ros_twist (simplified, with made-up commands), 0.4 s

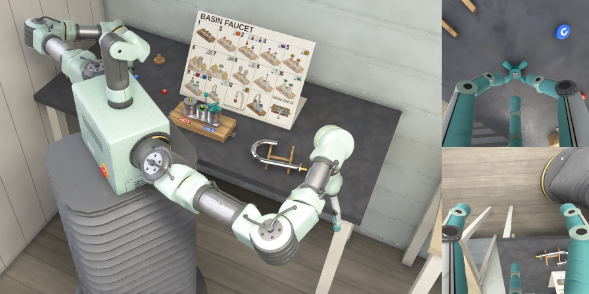R 376 -454 1108, 0 0 -100, 0 100 0, 142, tips 0 -82 147, 71 41 147, -71 41 147. L 234 551 891, 0 0 -100, 93 38 0, 40, tips 0 28 147, 24 -14 147, -24 -14 147. Base. Camera -341 -1050 2205, 39 59 -71, 85 -52 3

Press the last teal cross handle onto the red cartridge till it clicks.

right_twist: {linear: {x: 0.000, y: 0.000, z: 0.000}, angular: {x: 0.00, y: 0.00, z: 0.00}}
right_gripper: {position: 0.142}
right_thumb: {thumb_x: 0.000, thumb_y: 0.000, thumb_z: 0.000}
right_index: {index_x: 0.000, index_y: 0.000, index_z: 0.000}
right_middle: {middle_x: 0.000, middle_y: 0.000, middle_z: 0.000}
left_twist: {linear: {x: 0.000, y: 0.000, z: -0.053}, angular: {x: 0.00, y: 0.00, z: 0.00}}
left_gripper: {position: 0.040}
left_thumb: {thumb_x: 0.000, thumb_y: 0.000, thumb_z: 0.000}
left_index: {index_x: 0.000, index_y: 0.000, index_z: 0.000}
left_middle: {middle_x: 0.000, middle_y: 0.000, middle_z: 0.000}
cmd_vel: {linear: {x: 0.000, y: 0.000}, angular: {z: 0.000}}
